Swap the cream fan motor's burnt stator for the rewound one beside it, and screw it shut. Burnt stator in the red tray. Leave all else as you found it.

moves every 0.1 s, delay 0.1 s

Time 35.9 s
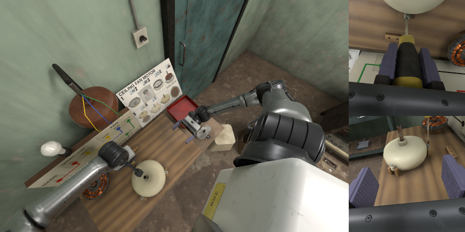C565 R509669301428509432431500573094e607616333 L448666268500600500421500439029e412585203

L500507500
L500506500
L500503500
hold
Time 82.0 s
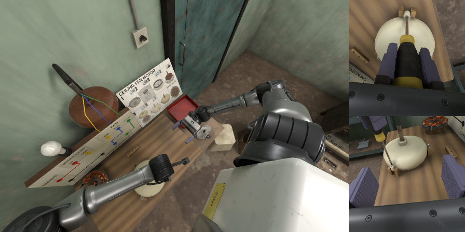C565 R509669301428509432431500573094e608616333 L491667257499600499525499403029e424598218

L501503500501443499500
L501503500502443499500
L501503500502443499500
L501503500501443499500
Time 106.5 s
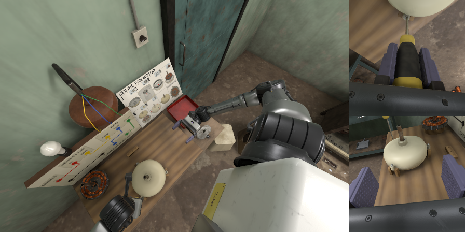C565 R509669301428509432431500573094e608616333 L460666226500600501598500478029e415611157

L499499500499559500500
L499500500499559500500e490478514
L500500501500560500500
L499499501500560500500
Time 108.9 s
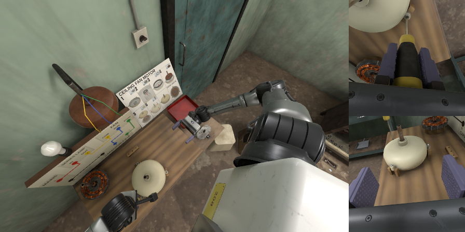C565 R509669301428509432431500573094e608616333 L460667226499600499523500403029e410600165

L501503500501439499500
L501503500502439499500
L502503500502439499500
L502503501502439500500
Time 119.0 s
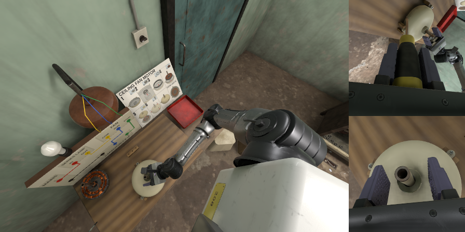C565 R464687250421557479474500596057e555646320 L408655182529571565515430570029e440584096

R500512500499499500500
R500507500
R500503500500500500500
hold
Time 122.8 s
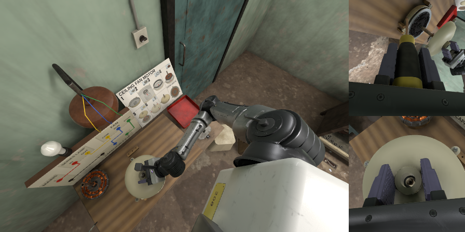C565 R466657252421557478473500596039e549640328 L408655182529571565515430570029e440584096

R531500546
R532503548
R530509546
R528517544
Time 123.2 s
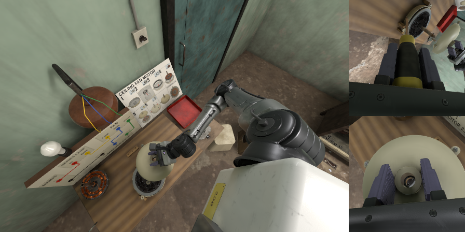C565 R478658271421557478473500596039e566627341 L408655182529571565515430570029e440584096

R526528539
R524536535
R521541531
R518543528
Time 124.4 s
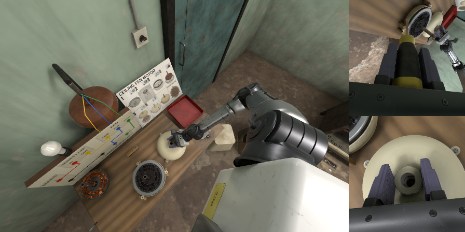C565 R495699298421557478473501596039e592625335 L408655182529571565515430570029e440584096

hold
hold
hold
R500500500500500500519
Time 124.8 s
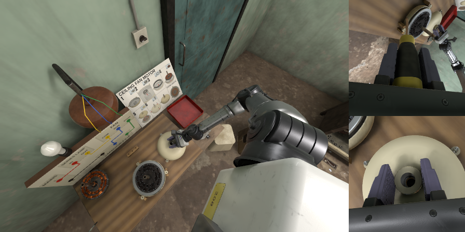C565 R495701298421557478473500596039e592626334 L408655182529571565515430570029e440584096

hold
hold
hold
hold
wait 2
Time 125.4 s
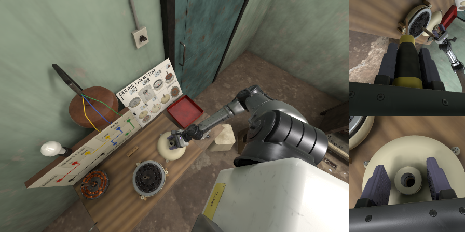C565 R495701298421557478473500596058e592626334 L408655182529571565515430570029e440584096

hold
R500499500
R501491500
R502482499
R501473495500499500500e500483514
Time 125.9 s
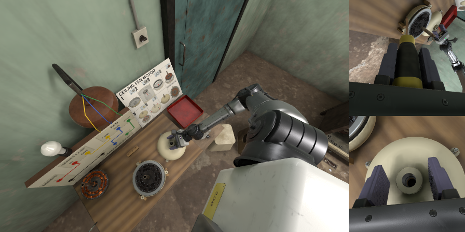C565 R495699298421557478473500596058e592625334 L408655182529571565515430570029e440584096

R497470487500497500497e494484516
R489476472500495500500e482494513
R481485459500492500500e470507507
R476491452500491500500
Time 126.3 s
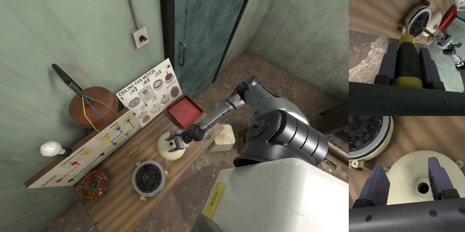C565 R493688290422557474468500595058e589620340 L408655182529571565515430570029e440584096

R476494451500491500500
R476495451500491500496
R476495452500491500495
R475497458500493500500
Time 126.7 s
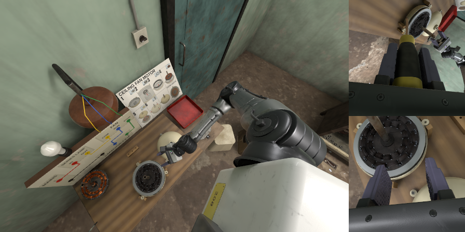C565 R483686269426557464456500590050e573627339 L408655182529571565515430570029e440584096

R475500465500495500500
R477501473500496500500
R478503479
R477504483500499500500
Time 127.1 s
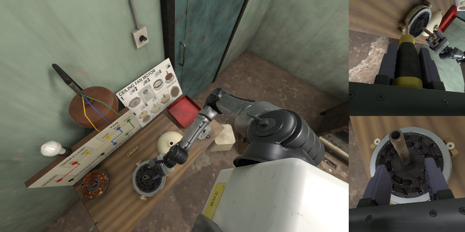C565 R473686255429557459450500586050e557634335 L408655182529571565515430570029e440584096

R477505484500499500500
R479504487
R483504490
R491502495
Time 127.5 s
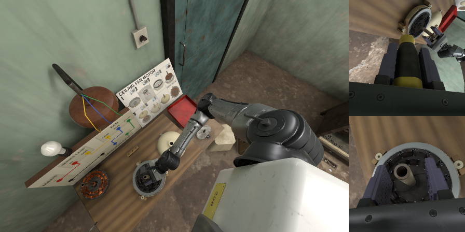C565 R464688249430557458449500586050e546637330 L408655182529571565515430570029e440584096

hold
hold
R500500500500500500460
R500500499500500500460
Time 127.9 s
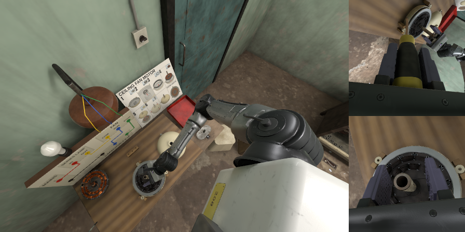C565 R462688248430557458449500586050e544638329 L408655182529571565515430570029e440584096

R500500500500500500460
R500500500
R500500500500500500460
R500500500500500500462
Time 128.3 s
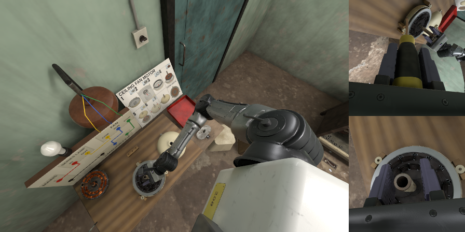C565 R462688248430557458449500586033e544638329 L408655182529571565515430570029e440584096

R500500500
hold
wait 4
R500494500
R500487500
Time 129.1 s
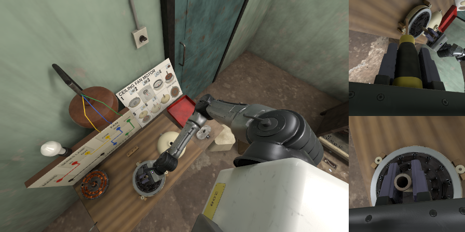C565 R462688248430557458449500586017e544638329 L408655182529571565515430570029e440584096

R500480500
R499476500
R500468501e497491508
R501463502e498489510
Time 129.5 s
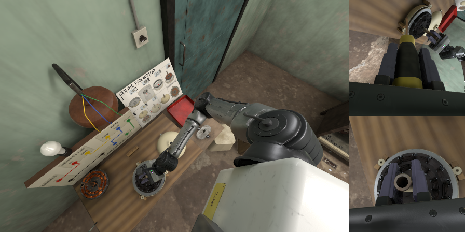C565 R462683248430558459449500586017e542636331 L408655182529571565515430570029e440584096

R502461507499502501500e501488512
R505465514498504501500e509488513
R512475528497509502500e528490515
R519486542496513502500
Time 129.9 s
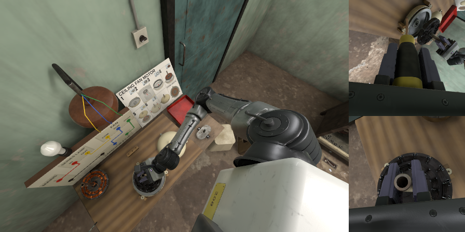C565 R464669250429558460451501587017e543631335 L408655182529571565515430570029e440584096

R525494551496516501500
R526495553496516501500
R525496553496516501500
R525497552496516501500
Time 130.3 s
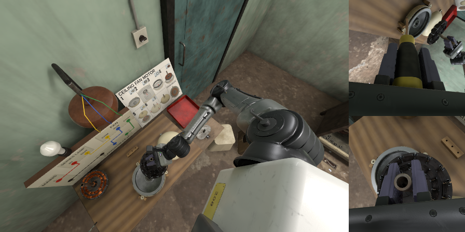C565 R473666270421555473471505596017e564626342 L408655182529571565515430570029e440584096

R526497552496517501500
R526497552496517500500
R526497553496517500500
R526496553496516501500
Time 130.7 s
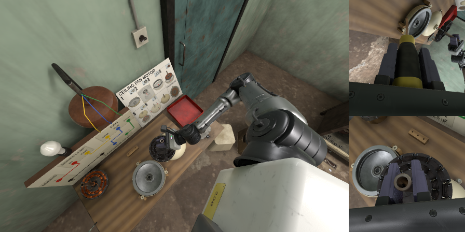C565 R483666292416553490495511599017e584617344 L408655182529571565515430570029e440584096

R527497553496516501500
R527497553495517501500
R527497553495517501500
R527496553496517501500
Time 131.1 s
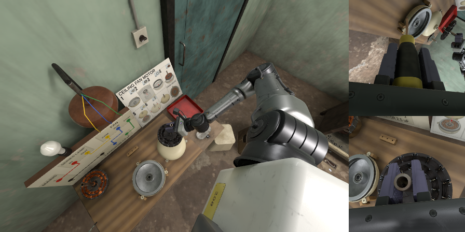C565 R494666314415552507518517597017e597605346 L408655182529571565515430570029e440584096

R527497553496517500500
R527497553495517501500
R527497554495517501500
R527496554496517501500
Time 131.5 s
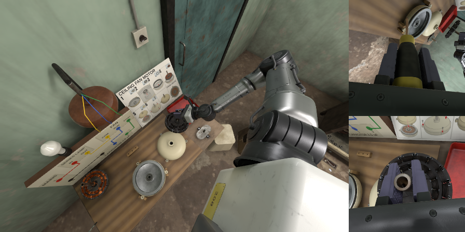C565 R505666336418552524541523588017e603592348 L408655182529571565515430570029e440584096

R527496553496517501500
R528497552495516502500
R527501549496515501500
R524506544496514501500
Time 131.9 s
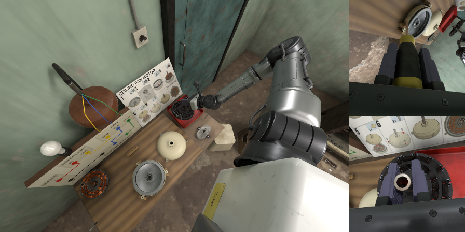C565 R517667358425553540560529574017e604581350 L408655182529571565515430570029e440584096

R516516530497510501500
R509524517498506501500
R504525505
R501518501498501501500
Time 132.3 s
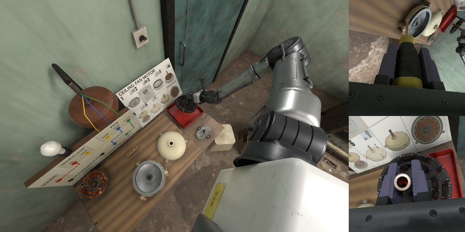C565 R524674372432554549571530564017e605584349 L408655182529571565515430570029e440584096

R500507500
hold
hold
hold
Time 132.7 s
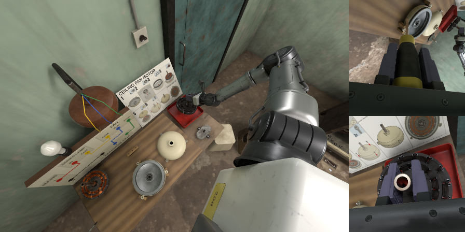C565 R524680372433555549571531563017e605589348 L408655182529571564515430570029e440584096

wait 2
R499495502
hold
R500495502499500502500
R500496501
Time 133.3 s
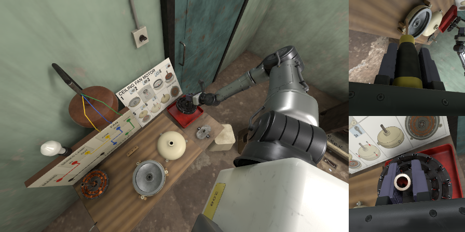C565 R524680372433555549571531563017e604589348 L408655182529571565515430570029e440584096

hold
R500500501
R500507501
R501514500
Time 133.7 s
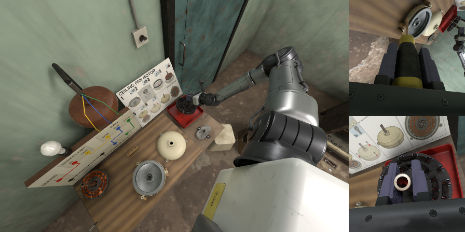C565 R524681372432555549571531563017e604590348 L408655182529571565515430570029e440584096

R501518499
R501516500
R500510501
R500505501
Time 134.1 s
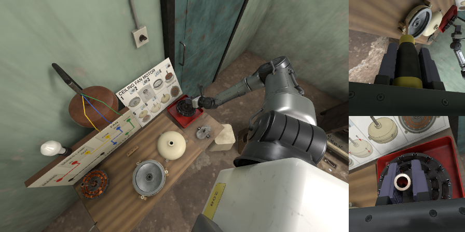C565 R524689372432555549571531563017e604598345 L408655182529571564515430570029e440584096

R500503501
R501501501
hold
R500497501499500501500
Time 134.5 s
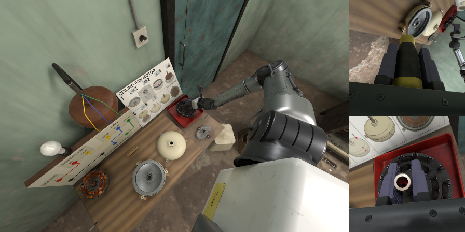C565 R524692372432555549571532563017e604601344 L408655182529571565515430570029e440584096

hold
hold
R500501501500500500533
hold
hold
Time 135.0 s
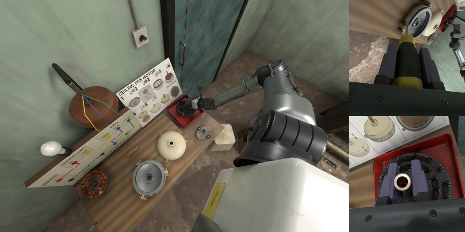C565 R524692372432555549571531563017e604601344 L408655182529571565515430570029e440584096

hold
hold
hold
hold
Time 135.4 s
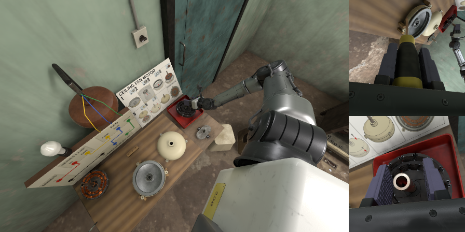C565 R524692372432555549571532563050e604601344 L408655182529571565515430570029e440584096

hold
R503496498
R508488496
R514479495
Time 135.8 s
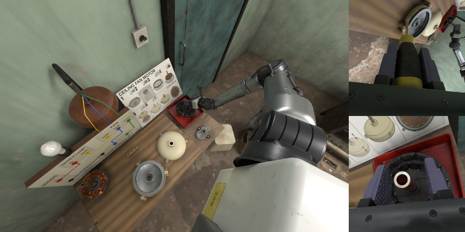C565 R524691372432555549571532563050e604601344 L408655182529571565515430570029e440584096

R519473493
R516470488501499500500
R508470481501497500500
R492476474502494499500
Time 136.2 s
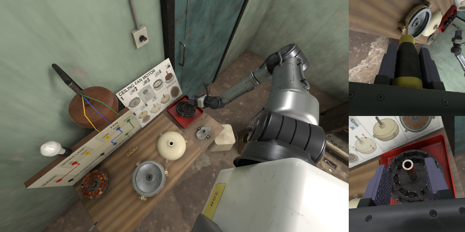C565 R531679368432555549571531564050e606587347 L408655182529571565515430570029e440584096

R474485467504490498500
R461492463505488498500
R456494461505488497500
R456494461505488497500
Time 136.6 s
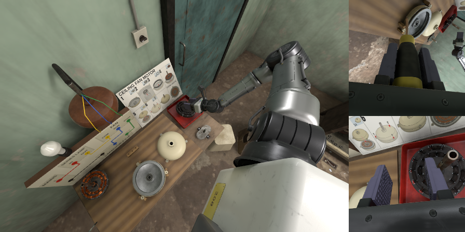C565 R520674354427554542562525575050e606585348 L408655182529571565515430570029e440584096

R457495461505488497500
R458496461506488497500
R457495462506488497500
R457495462505488497500
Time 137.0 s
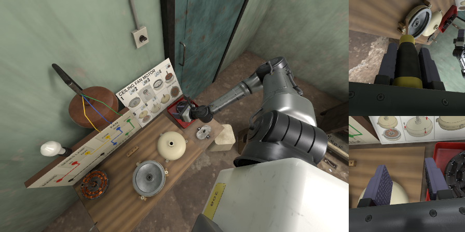C565 R502671337423555534549516586050e602599346 L408655182529571565515430570029e440584096

R457495462505488498500
R458496462504488498500
R458497462504488498500
R457497462504489498500
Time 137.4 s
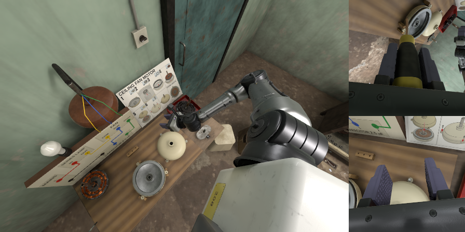C565 R486670323420555525536510593050e592613344 L408655182529571565515430570029e440584096

R457497462504490498500
R457498462503490498503
R457498463502491499500
R457499463502491499500
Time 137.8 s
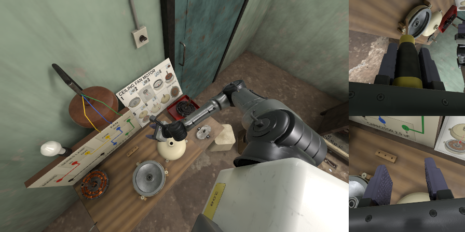C565 R466669304419556515520503598050e574626340 L408655182529571565515430570029e440584096

R457500463502491499500
R457500463501491499500
R456500463500492500500
R457501464500492500500
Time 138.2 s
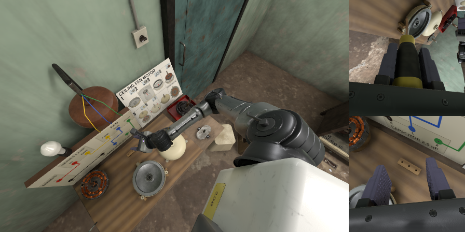C565 R448669289418557506507501600053e554634335 L408655182529571565515430570029e440584096

R457502463500492500500
R457501464500493500503
R456501463500493500500
R457501464500493500505
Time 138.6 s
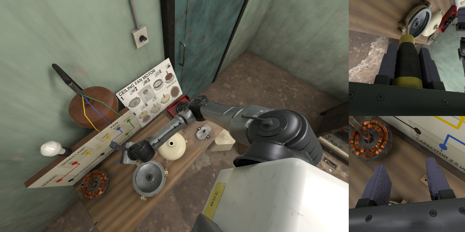C565 R429669273418557497496500600053e534637326 L408655182529571565515430570029e440584096

R457502464500493500500
R457502464500493500500
R457501464500493500500
R458501465500493500500
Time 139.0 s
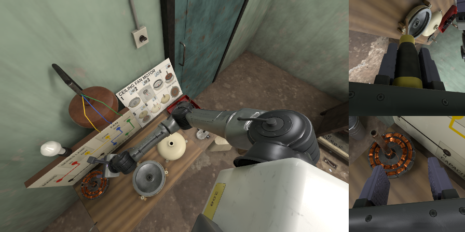C565 R411670257419557488486500599058e514636315 L408655182529571565515430570029e440584096

R460501466500493500500e463489467
R467501472500494500503
R476501479500496500500
R486501489500498500500
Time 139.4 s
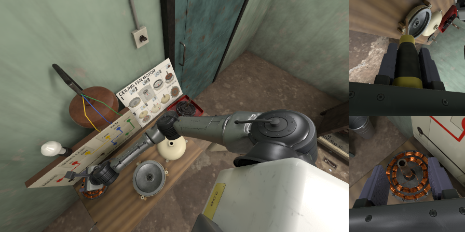C565 R396671244420557481477500597058e499631302 L408655182529571565515430570029e440584096

hold
hold
hold
R500500500
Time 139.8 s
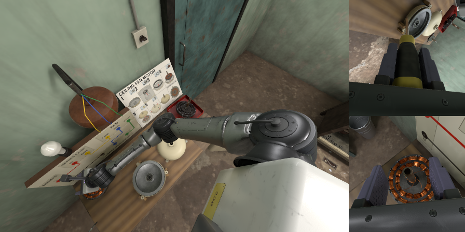C565 R393671242420557480476500597061e495630298 L408655182529571565515430570029e440584096

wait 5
R501501499
hold
hold
hold
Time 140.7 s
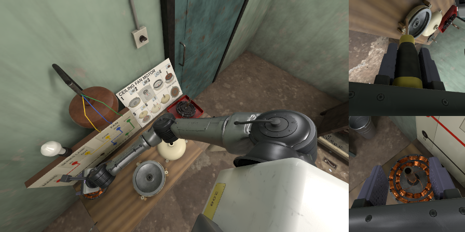C565 R394671242420557480476500597061e495630298 L408655182529571565515430570029e440584096

R496506499500499500494
R492513498500499500487
R489520497
R489524497500500500489
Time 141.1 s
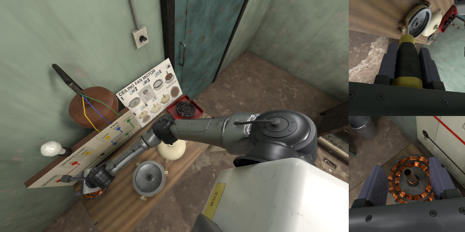C565 R392674241420557480475500597057e494630296 L408655182529571565515430570029e440584096

R491524497
R493521498
R495517499
R497514499
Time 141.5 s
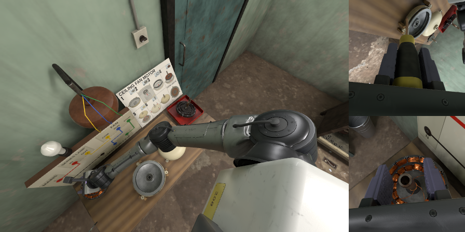C565 R388684240420557479475500597046e492631288 L408655182529571565515430570029e440584096

R498508500
R499503500
hold
R500500500500500500460
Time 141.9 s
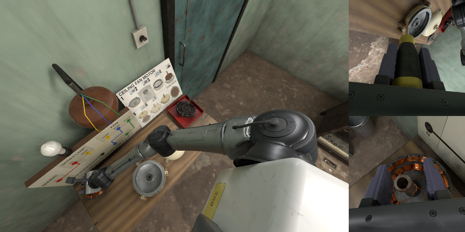C565 R387687240420557479475500597046e491631284 L408655182529571565515430570029e440584096

R501500500500500499460
R500500500500500499460
hold
hold
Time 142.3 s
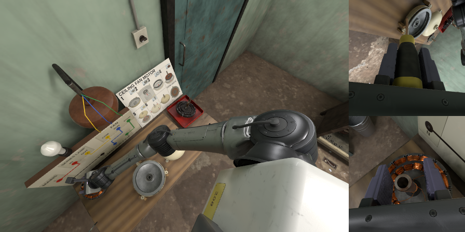C565 R387687240421558479475500597046e491631284 L408655182529571565515430570029e440584096

R500500500500500501462
hold
hold
hold
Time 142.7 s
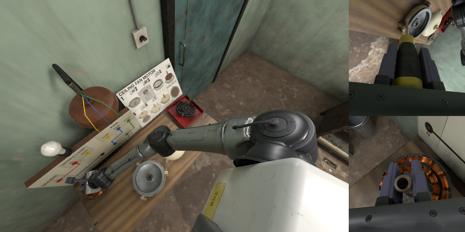C565 R387687240420557479475500597017e491631284 L408655182529571565515430570029e440584096

hold
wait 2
R501494500
R501488500
R500481500
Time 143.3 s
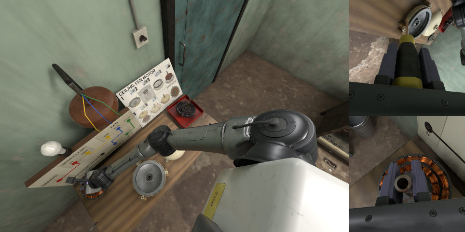C565 R387687240420557480475500597017e492631285 L408655182529571565515430570029e440584096

R498475499
R497470499
R498467499e499493516
R501464500e502494519
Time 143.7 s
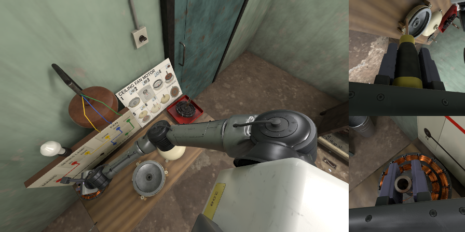C565 R388679240421558480475500597017e491629289 L408655182529571565515430570029e440584096

R509460501499499501500e504495524
R523467502499497501500
R537479503499495502500
R547491504500494502500
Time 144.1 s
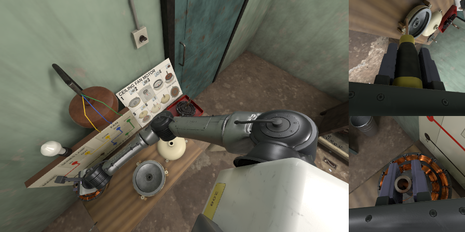C565 R395668241422559478473501596017e493627299 L408655182529571565515430570029e440584096

R552494504500494502500
R553494505499494502500
R553494505499493502500
R554494504499493501500e538508526
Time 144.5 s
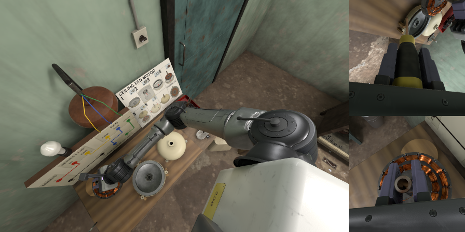C565 R417667243424558471465500594017e507631314 L408655182529571565515430570029e440584096

R553494504499494501500e539507524
R554494504499494502500
R554494505499494502500
R553495505499494501500
